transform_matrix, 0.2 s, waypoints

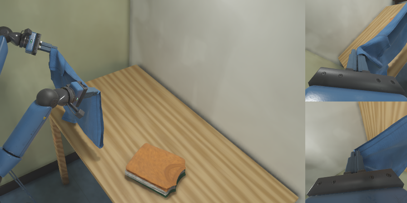R 514 -14 1209, 85 37 -37, -43 10 -90, 3. L 448 366 1210, 88 -28 -38, -47 -64 -62, 6. Base. Camera 222 -1012 2016, 38 67 -64, 89 -45 6
right matrix: 0.296 -0.434 0.851 0.514 -0.924 0.095 0.370 -0.014 -0.241 -0.896 -0.373 1.209; gripper: 0.003
left matrix: 0.073 -0.466 0.882 0.448 -0.721 -0.636 -0.276 0.366 0.689 -0.615 -0.383 1.210; gripper: 0.006
base: 0.000 0.000 0.000

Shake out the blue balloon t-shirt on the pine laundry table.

right matrix: 0.280 -0.465 0.840 0.531 -0.934 0.071 0.350 -0.011 -0.222 -0.883 -0.414 1.193
left matrix: 0.104 -0.482 0.870 0.466 -0.725 -0.635 -0.266 0.368 0.681 -0.603 -0.416 1.194; gripper: 0.005
